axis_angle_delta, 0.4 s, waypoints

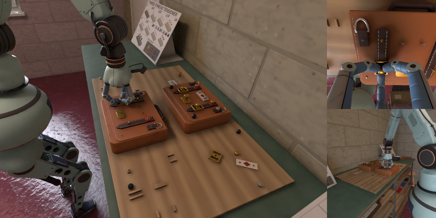R 261 -332 77, 0 0 -100, -74 -67 0, 8, tips 0 -12 131, 11 5 131, -11 6 132. Base. Camera 2 -853 503, 52 58 -63, 76 -65 3

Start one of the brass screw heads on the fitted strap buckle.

position: 0.0 0.0 0.0; rotation: 0.00 0.00 -1.00 51.5; gripper: 0.0; thumb: 0.0 0.6 -0.4; index: -0.8 -0.3 -0.5; middle: 0.8 -0.6 -0.6
base: 0.0 0.0 0.0
